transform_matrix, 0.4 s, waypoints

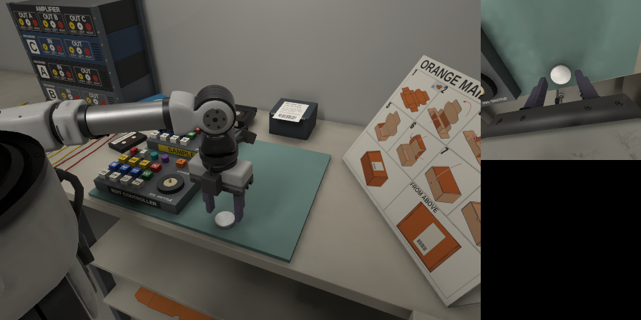R 598 69 24, 0 0 -100, 11 -99 0, 54. Base. Camera 227 -218 470, 69 45 -57, 52 -85 -4
matrix: 0.994 0.106 0.001 0.598 0.106 -0.994 0.001 0.069 0.001 -0.001 -1.000 0.024; gripper: 0.054
base: 0.000 0.000 0.000

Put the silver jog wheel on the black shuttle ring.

matrix: 0.994 0.106 0.001 0.598 0.106 -0.994 0.001 0.069 0.001 -0.001 -1.000 0.006
